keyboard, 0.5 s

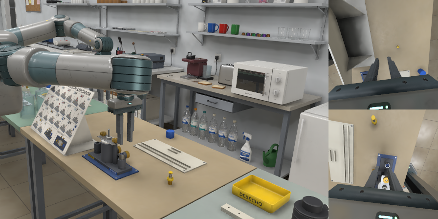R -131 457 1114, 0 100 0, -73 0 -68, 33. L -276 388 1467, 0 100 0, 74 0 67, 32. Base. Camera 590, 1 28 96, 100 -5 0

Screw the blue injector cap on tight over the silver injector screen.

R> d54 r3 w105 z24
